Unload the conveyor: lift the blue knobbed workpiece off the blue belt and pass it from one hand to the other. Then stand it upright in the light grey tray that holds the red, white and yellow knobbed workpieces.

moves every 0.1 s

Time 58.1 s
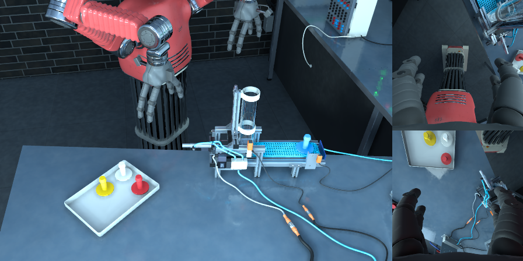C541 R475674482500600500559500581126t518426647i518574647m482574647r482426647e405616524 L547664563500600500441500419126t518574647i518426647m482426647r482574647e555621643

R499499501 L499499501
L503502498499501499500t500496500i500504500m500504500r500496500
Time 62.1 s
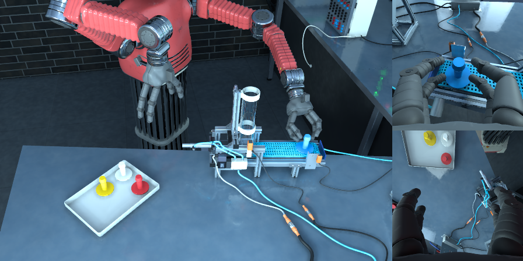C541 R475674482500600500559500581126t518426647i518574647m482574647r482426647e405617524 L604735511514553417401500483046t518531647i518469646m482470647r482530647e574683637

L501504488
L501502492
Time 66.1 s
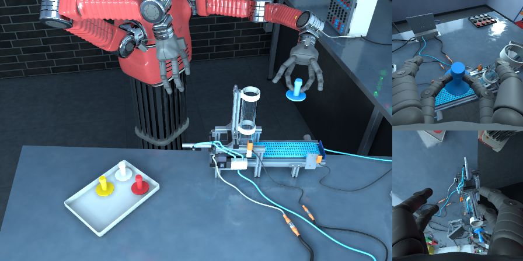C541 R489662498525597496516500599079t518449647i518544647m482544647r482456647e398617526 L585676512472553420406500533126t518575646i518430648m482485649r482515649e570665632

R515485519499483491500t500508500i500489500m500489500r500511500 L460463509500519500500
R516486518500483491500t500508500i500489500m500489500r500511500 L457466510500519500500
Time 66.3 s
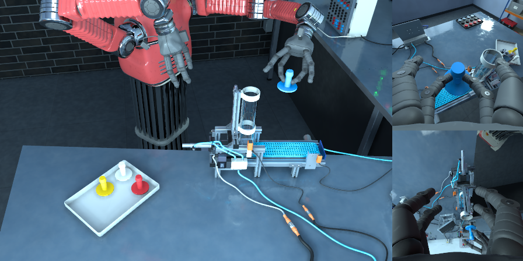C541 R493659502531595498504500600068t518454647i518538647m482538647r482462647e397618526 L576669514461553425411500546126t518575646i518430648m482485649r482515649e568661631

R516487517501484491500t500508500i500495500m500495500r500505500 L454472510500518500500
R516487516501484491500t500508500i500495500m500495500r500505500 L452475511500518500500
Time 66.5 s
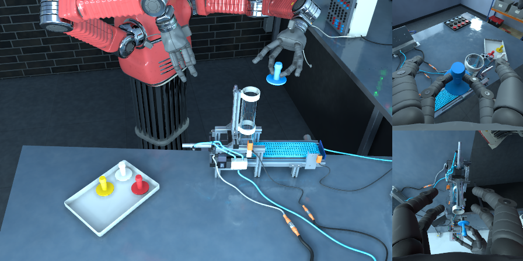C541 R497656506537593503493500600059t518459647i518534647m482534647r482466647e398620524 L566664516452553430417500556126t518575646i518430648m482485649r482515649e567659630

R516488515501484491500t500509500 L452480511500518501500e494490496
R517489515502483491500t500505500 L449483511500519501500
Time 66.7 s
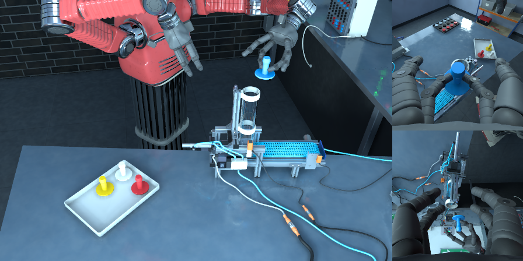C541 R499655508540591506484500599053t518463647i518533647m482533647r482467647e398621523 L559661518446553435423500564126t518575646i518430648m482485649r482515649e566657629

R518490515503483491500t500505500 L448487511500519500500
R519491514503484491500t500503499i500495499m500495499r500505499 L449490511500518500500
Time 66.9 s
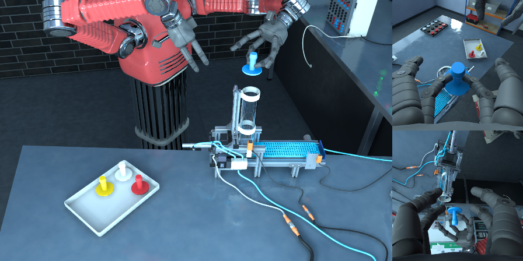C541 R504652512545588515469500595049t518467647i518532647m482532647r482468647e400622521 L546658521436553445435500576126t518575646i518430648m482485649r482515649e565656628

R520492513503485491500t500507498i500489497m500489497r500511497 L451492511500517500500
R519494512503486492500t500502500i500500499m500500499r500500499 L457495510500515500500
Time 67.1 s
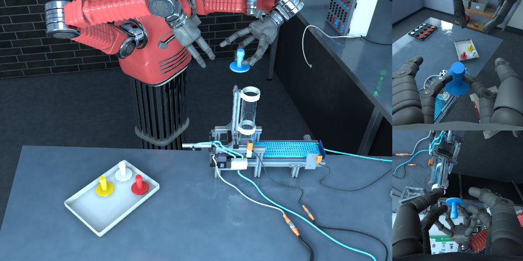C541 R509651514549585522459500591039t518470646i518526645m482526645r482474645e402623520 L536657523430553452444500583126t518575646i518430648m482485649r482515649e563656626

R515496510503489494500i500503500m500503500r500497500 L467497507501511500500
R512498507502493496500t500498501 L479498504500506501500
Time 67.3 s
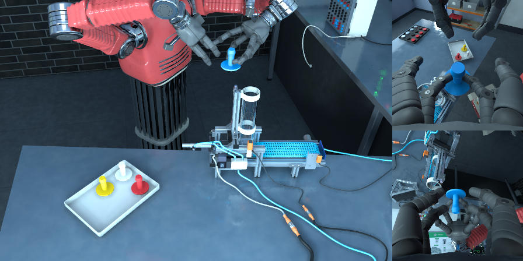C541 R512651516550582527453500588043t518470647i518529646m482529646r482471646e405624518 L530656524427553457450500586126t518575646i518430648m482485649r482515649e562656625

R507498505i500503501m500503501r500497501 L489498503500503500500
L496499503500501500500
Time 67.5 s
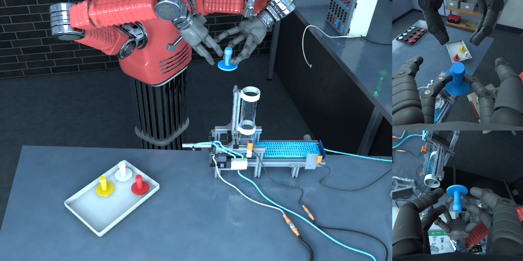C541 R513651517550582528451500587045t518469647i518530646m482530646r482470646e406624518 L528656525426553458451500587126t518575646i518430648m482485649r482515649e562656625

hold
hold
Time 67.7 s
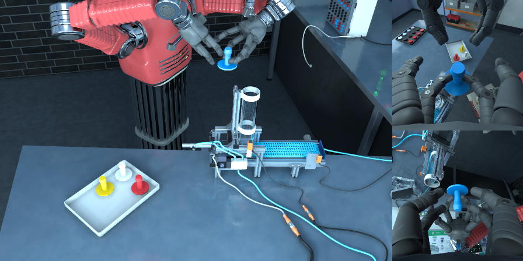C541 R513650517550582528452500587046t518469647i518531647m482531647r482469647e406623518 L528656525426553459451500587126t518575646i518430648m482485649r482515649e562656625

hold
hold
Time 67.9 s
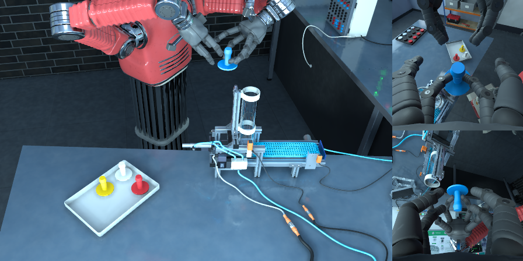C541 R513651517550582528452500587046t518469647i518531647m482531647r482469647e406624518 L528656525426553459451500587126t518575646i518430648m482485649r482515649e562656625

R499498501
L499498500
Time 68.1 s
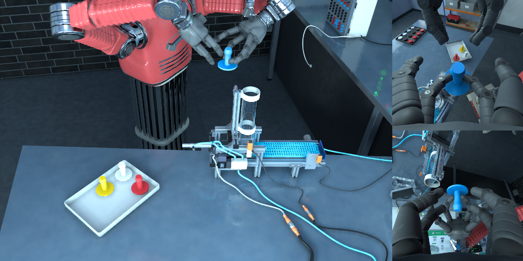C541 R513650517550582528452500588046t518469647i518531647m482531647r482469647e406624518 L528656525426553459451500587126t518575646i518430648m482485649r482515649e562656625

hold
R499498501
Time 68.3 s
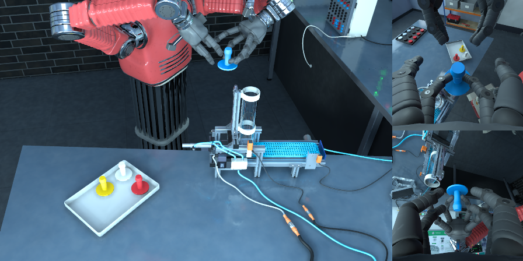C541 R513650517550582528452500588046t518469647i518531647m482531647r482469647e406623518 L528656525426553459451500587126t518575646i518430648m482485649r482515649e562656624

hold
hold
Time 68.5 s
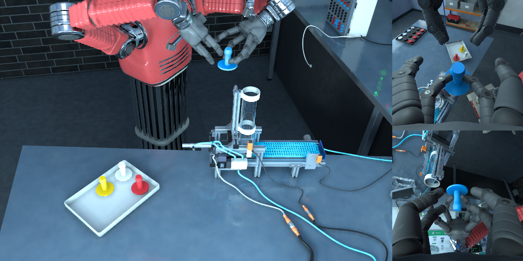C541 R513650517550582528452500588046t518469647i518531647m482531647r482469647e406623518 L528656525426553459451500587126t518575646i518430648m482485649r482515649e562656624

R505501504
R511505507
